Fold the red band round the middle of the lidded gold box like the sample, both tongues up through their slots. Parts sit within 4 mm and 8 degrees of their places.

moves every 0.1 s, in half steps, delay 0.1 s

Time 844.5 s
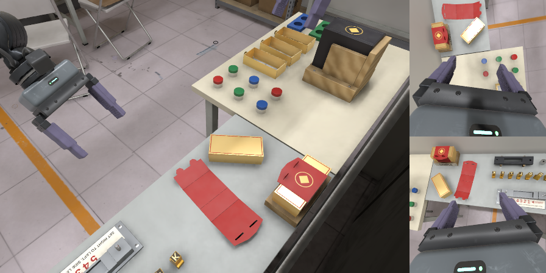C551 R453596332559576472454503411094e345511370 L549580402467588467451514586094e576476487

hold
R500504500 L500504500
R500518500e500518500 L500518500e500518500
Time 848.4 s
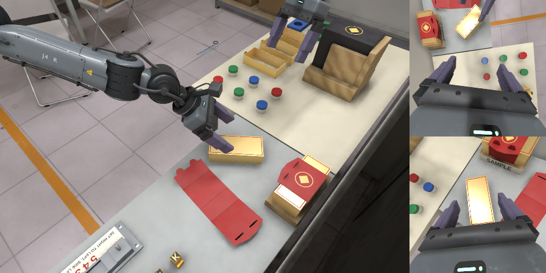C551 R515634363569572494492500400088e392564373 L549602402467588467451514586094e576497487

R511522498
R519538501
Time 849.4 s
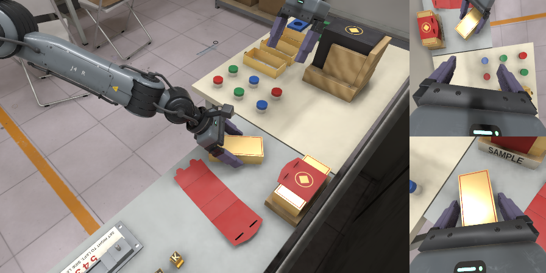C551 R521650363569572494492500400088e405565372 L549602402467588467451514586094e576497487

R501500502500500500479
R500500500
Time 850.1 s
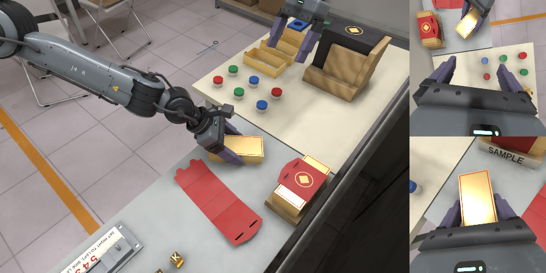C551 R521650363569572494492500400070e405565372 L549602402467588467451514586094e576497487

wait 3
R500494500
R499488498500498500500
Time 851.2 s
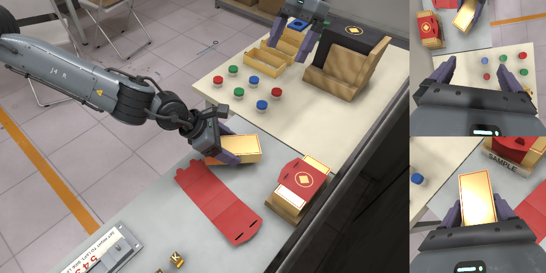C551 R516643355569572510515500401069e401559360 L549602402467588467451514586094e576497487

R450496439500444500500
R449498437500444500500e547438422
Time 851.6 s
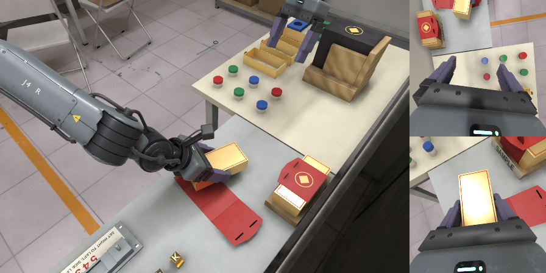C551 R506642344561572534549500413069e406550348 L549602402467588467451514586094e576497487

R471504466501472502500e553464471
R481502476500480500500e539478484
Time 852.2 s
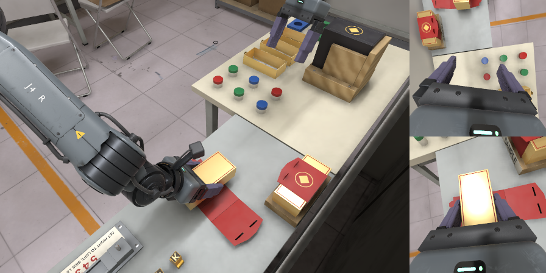C551 R500643337553572545565500424069e418541340 L549602402467588467451514586094e576497487

R500508500
R500518500
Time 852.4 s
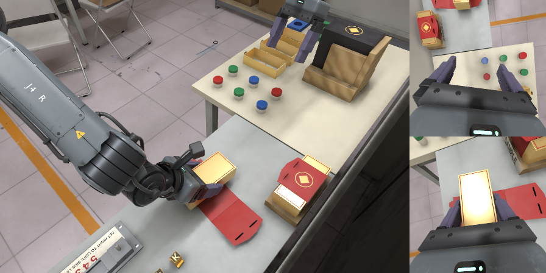C551 R500643337553572545565500424069e418541340 L549602402467588467451514586094e576497487

R500526500e525504506
R502528499e527502507
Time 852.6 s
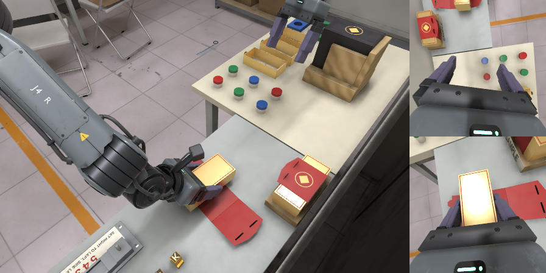C551 R500647337553572545565500424069e422542341 L549602402467588467451514586094e576497487

R499520498e520502507
R500512500e509502504
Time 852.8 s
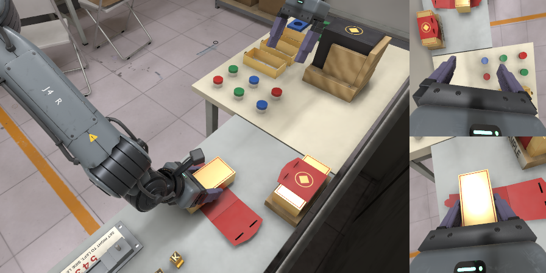C551 R500649337553572545565500424069e423542342 L549602402467588467451514586094e576497487

R500506500500506500500e490502499
R499506503498514501500e469506495
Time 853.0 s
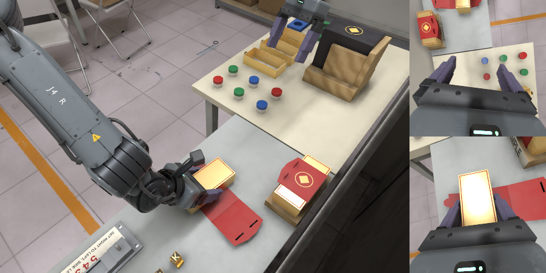C551 R500649337554572544563500423070e423542342 L549602402467588467451514586094e576497487

R499506505498522501500
R498506508500532500500
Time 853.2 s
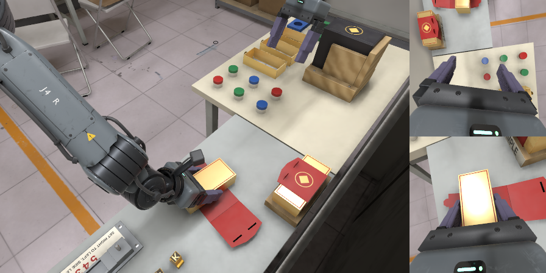C551 R501650337556572541559500420070e421542342 L549602402467588467451514586094e576497487

R499504510500542500500
R499504510500550500500
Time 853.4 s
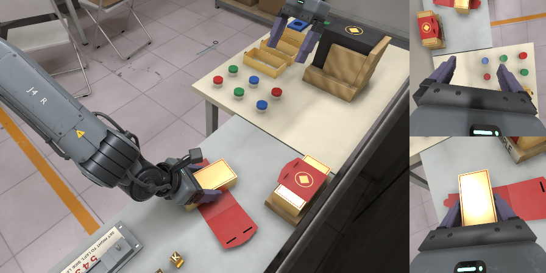C551 R501650337561572533548500412070e415544342 L549602402467588467451514586094e576497487

R499504510502554499500
R498504508502554499500
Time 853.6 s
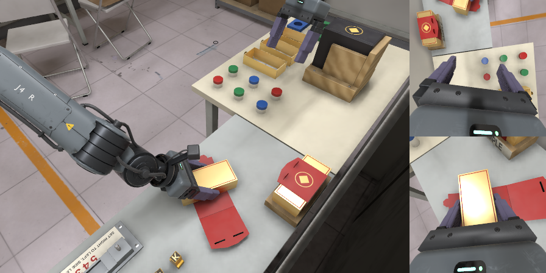C551 R501650339567572518526500403069e402547345 L549602402467588467451514586094e576497487

R498504508500554500500
R496504509500554500500
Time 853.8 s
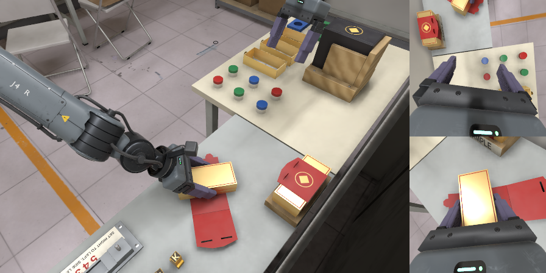C551 R501650339569572504506499400069e397550349 L549602402467588467451514586094e576497487

R498504508500554500500
R498504508500554500500
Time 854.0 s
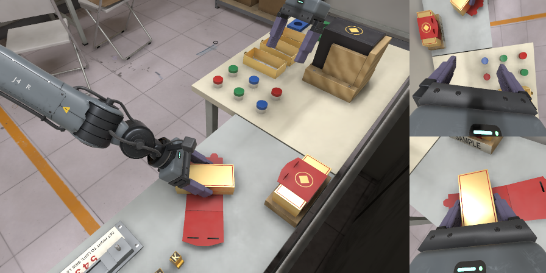C551 R501650340569572494491500400069e395551351 L549602402467588467451514586094e576497487

R497502506500554500500
R495502507500554500500
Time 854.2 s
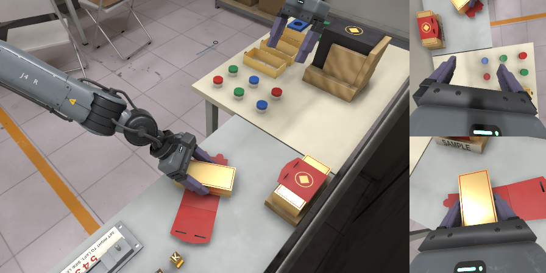C551 R501650340567572480472499404069e393554355 L549602402467588467451514586094e576497487

R497502506499554498500
R497502506499552498500
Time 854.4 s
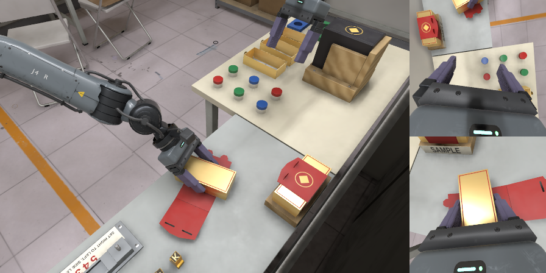C551 R500650341560571464449499414069e393559363 L549602402467588467451514586094e576497487

R495504507500546500500
R495504507500540500500
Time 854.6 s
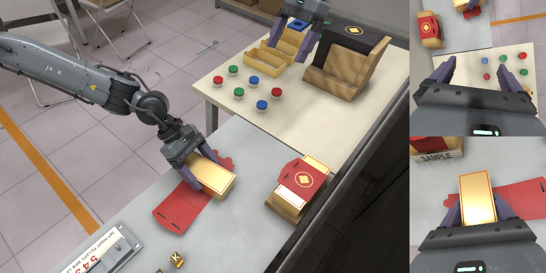C551 R500650342555571456438500422069e394561366 L549602402467588467451514586094e576497487

R494504506500530500500
R496504505500518500516
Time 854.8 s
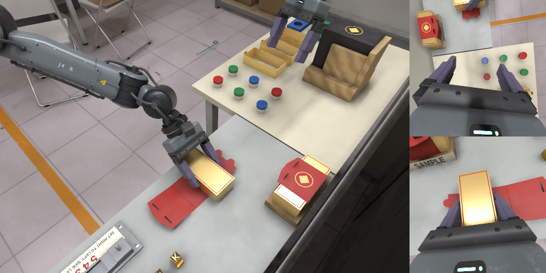C551 R500650342547571448426500432069e398564372 L549602402467588467451514586094e576497487

hold
R498504501503504501500
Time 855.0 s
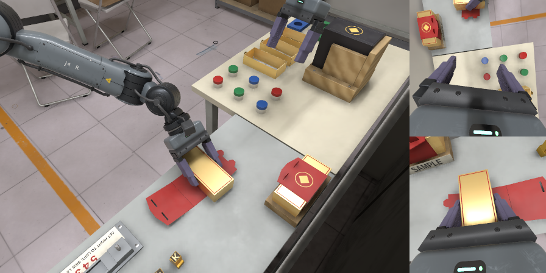C551 R500650343546571447424500434069e398565372 L549602402467588467451514586094e576497487

hold
hold
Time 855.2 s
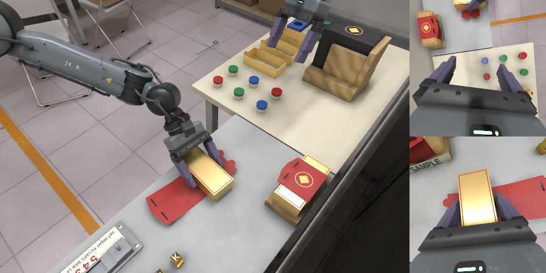C551 R500650343545572447424500435085e399565373 L549602402467588467451514586094e576497487

hold
hold
hold
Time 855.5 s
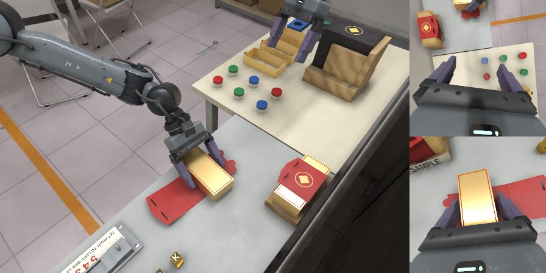C551 R500650343545572447424500435085e399565373 L549602402467588467451514586094e576497487

R498492501 L496506493501492502460
R497484502 L489516485501482502460
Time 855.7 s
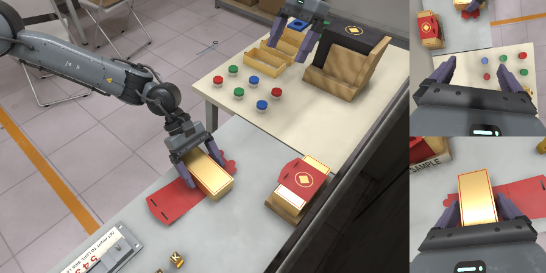C551 R500650343545572447424500435085e399565373 L549602402467588466450514586094e576497487

R492474502 L480526477502468503460
R488466503500500500460 L470534469501456506500
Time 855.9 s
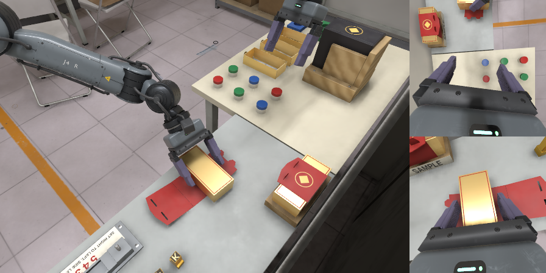C551 R499647343545572447424500435085e397564372 L547605399470588463439512578084e576501486

R477462493502500496460 L464544458501444509460
R465462479506500494460 L460552451502436511460
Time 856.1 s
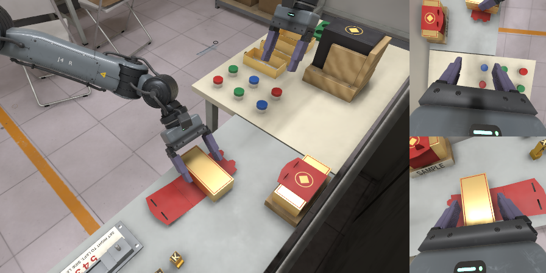C551 R497642343546572448424502435085e392563370 L543610395475587458424509564056e574506484

R451472464511498491500 L457556446498432513460
R444484452514498487500 L457556446495430515460
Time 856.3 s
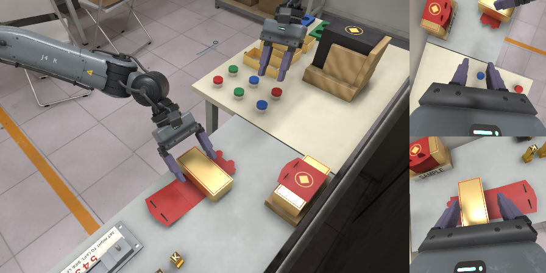C551 R493640340547572449424505435080e389561369 L539614390481587454413506549034e573510483

R435496441515500486460 L456556449493430516500
R429504435517498485460 L456554449489432518500
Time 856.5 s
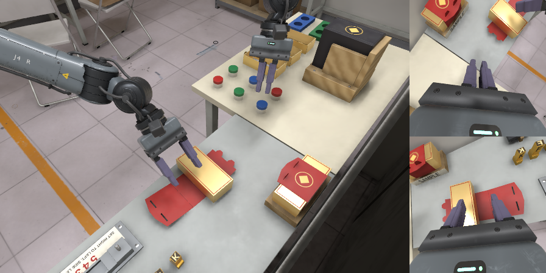C551 R485638333552572454425514436044e378555363 L533622383491584447401500517000e567523479

R430510432519498484460 L458554448487432521500
R432514435520500486470 L458554448485432522500
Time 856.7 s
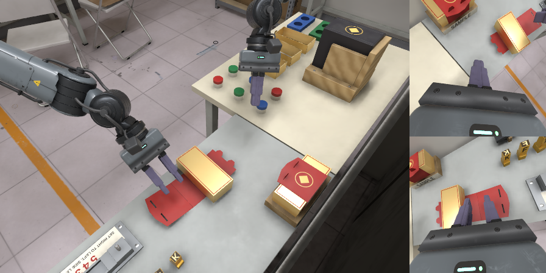C551 R477639325557572460426523437015e372549360 L528628377498581442401492492000e562532477

R443516445517500490500 L459554450483436522500
R450514455512498493500 L460552451481438523500e426574472
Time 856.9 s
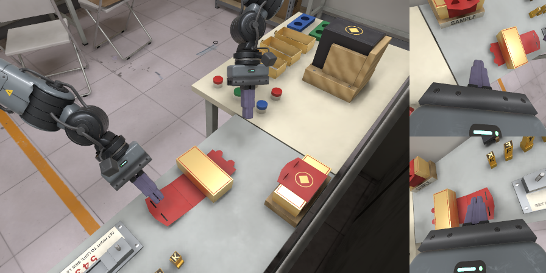C551 R470641319560572465427530438000e369545357 L524634372506578438407482468000e554542474

R466512469508498493500 L464546458482446520500
R479508480506500494500 L471536466484456516500
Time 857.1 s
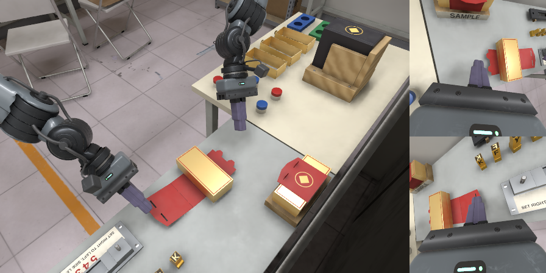C551 R466642315562572468429534439000e367544356 L520639367513575435417472451000e546549471

R490504492 L481526476486468513500
R498502497 L488516484491480508500
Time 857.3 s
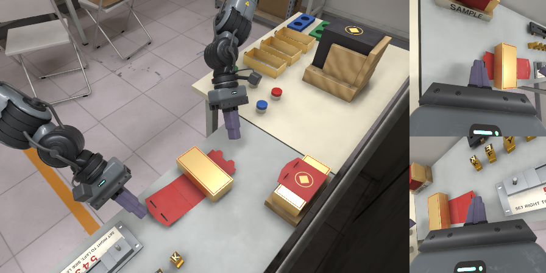C551 R464643314563571469429536440000e367543356 L517642365517573434425466444000e542551470

L495508491495492503500
L498502497498498501500
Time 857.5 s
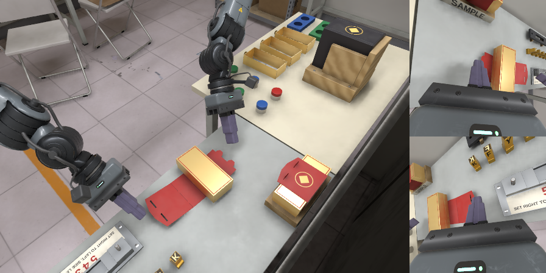C551 R464643314563571469429536440000e367543356 L516643363519571432429463440000e538554469

hold
L500500500
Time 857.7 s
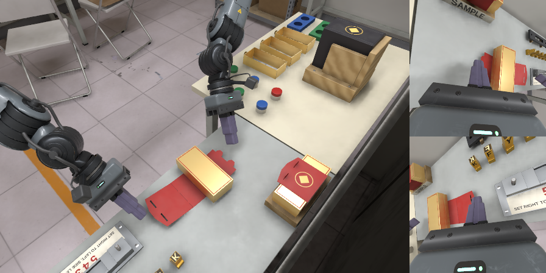C551 R465643314563571468429536440000e367543356 L516643363520571432429462440000e537554468

hold
R502500496500498500500 L498500501500498500500
R503500494500496500500 L495500503500496500500
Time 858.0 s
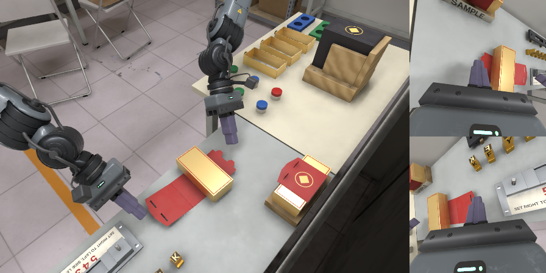C551 R465643314563571469429536439000e367543356 L516643363520571432429463440000e537554468

R503500494501494502500 L491500501500496500500
R501504495 L493502500500496500500
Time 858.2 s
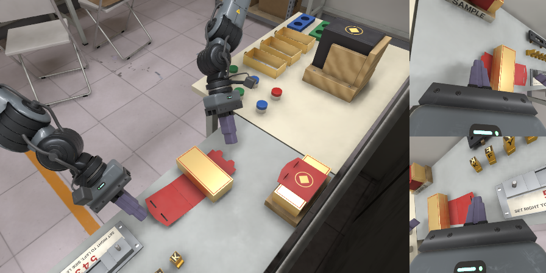C551 R465643313563572470430536438000e368543355 L515643363521571433431462439000e536555468

R501516495500498500500 L497512499
R503528501 L499524503
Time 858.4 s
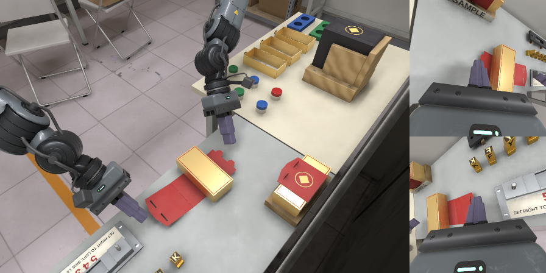C551 R465644312563572471431535437000e369544355 L515644363522571433431462438000e535555468

R502530503 L499528503
R501526502 L500526500
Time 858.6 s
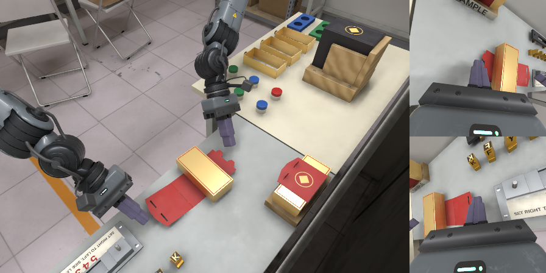C551 R466648313563572471431536437000e371546356 L515648364522571433431462438000e533556467

R500518500 L498520497
R504510502 L499514498
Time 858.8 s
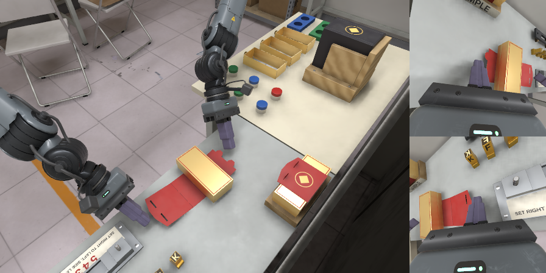C551 R466650313563572471431536437000e372547356 L515650363522571433431462438000e531557466

R505504504 L499506498
R506502506 L496502498
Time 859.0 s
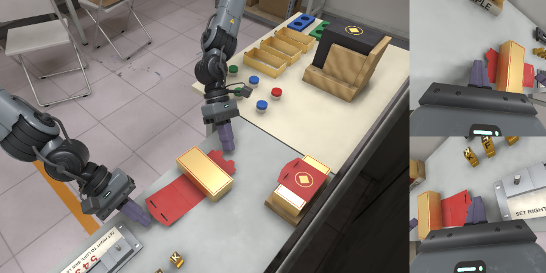C551 R466651313563572471431536437000e373548357 L515651363522571433431462438000e531557466

R505500504 L494500494
R505498504 L494500494
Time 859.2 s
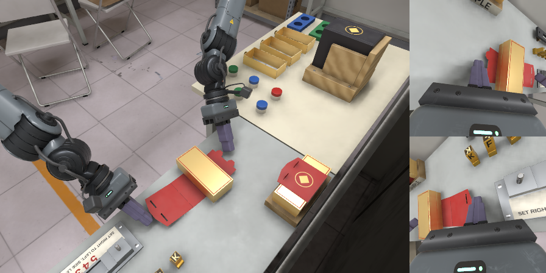C551 R467651314563572471431536437000e373548357 L514651363522571433431462438000e530557465

R505492504 L495500496
R505488504502500499500 L495498496
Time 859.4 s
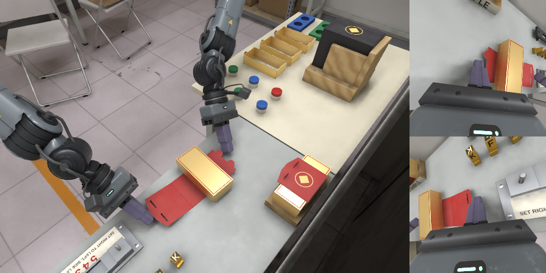C551 R467650314563572471431536437000e373548357 L513651362522571433431462438000e530557465

R505482504509498499500 L495496496
R508474507517494497500 L495492496
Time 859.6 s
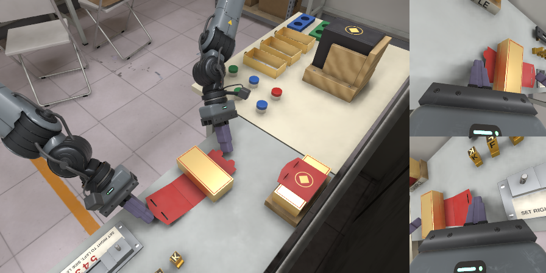C551 R468649315563572472431537438000e372547357 L513651362522571433431463438000e530557465

R515470510523492496500 L492486493500500500500
R518468515529490495500 L490480492
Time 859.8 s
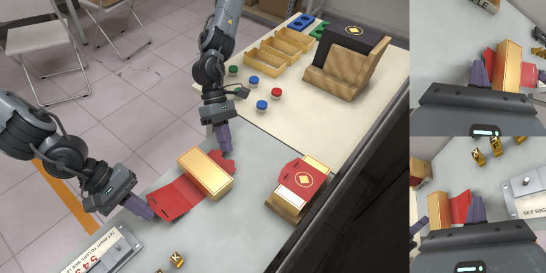C551 R469646315565573479433542439000e372545355 L513650362522571433431463438000e530557465

R524466521534488494500 L486478487496500505500
R527464523534488494500 L486480485492500510500
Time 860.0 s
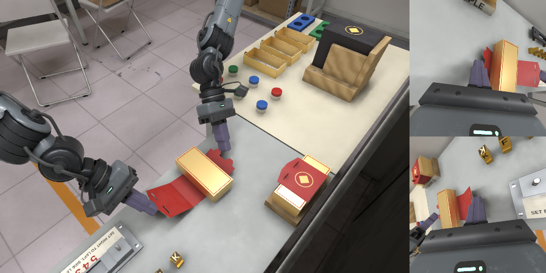C551 R472641318568573493437553442000e373542350 L511647360521571432432461438000e531557465

R532478527531488494500 L483484482488500512500
R532498527526488494500 L480490482487500514500
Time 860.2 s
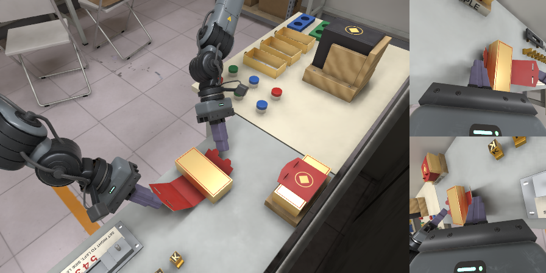C551 R475638321570572505441561446000e375542348 L509645358518569429434456440000e531557465

R526516524519492496500 L478496483487500514500
R520528518510496497500 L482502485488502512500
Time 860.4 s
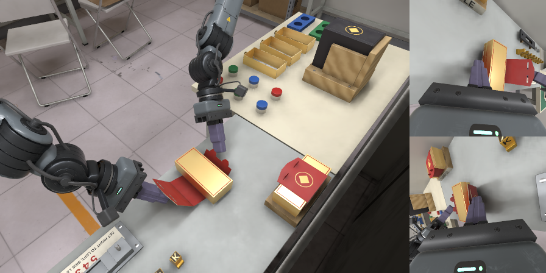C551 R478640323571570512444566449000e380544348 L507644356514566426436449442000e529557465

R514536515 L486508487494510501500
R512534512 L491512489500518488500
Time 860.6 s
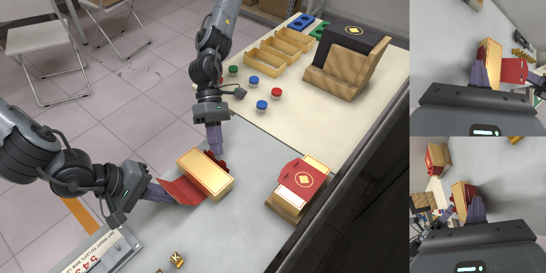C551 R479642325571569514445567450000e382545348 L506645355512564424437446444000e529558465

R512518509 L494512490502524480500
R512502509 L496512493504528479500
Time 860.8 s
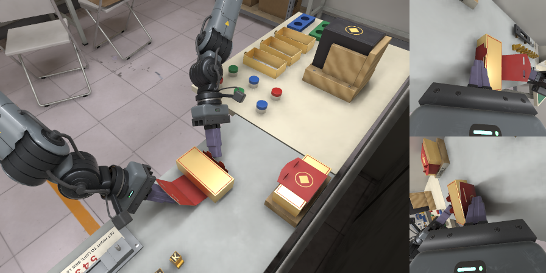C551 R481646326571569514445567450000e384547349 L505646354510564424429451449000e528557463

R516488516 L498510497506530478500
R521480520 L501512497505528476500
